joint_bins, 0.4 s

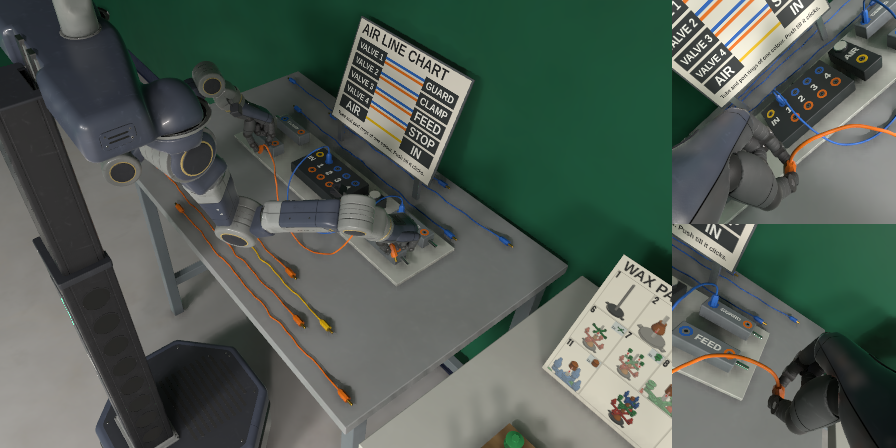R joints -9 25 63 103 13 -91 -49, 448 -391 1015, 9 8 -99, 99 -5 9, 2, tips 17 35 123, 16 59 124, 7 45 62, -10 44 55, -23 42 50. L joints -31 4 16 118 -1 -88 6, 414 94 1016, -7 -6 -100, -98 17 5, 2, tips 15 -35 123, 16 -59 124, 7 -45 62, -11 -43 55, -22 -42 50. Torso joints 731. Base. Camera -221 -1030 1980, 45 56 -70, 79 -61 1

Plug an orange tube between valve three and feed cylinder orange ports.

150 166 123 79 124 115 147 0 127 130 127 128 126 127 128 128 128 128 128 128 129 128 129 139 148 139 95 184 146 124 0 128 128 128 128 129 128 128 128 128 128 128 128 128 128 128 128 128 128 128
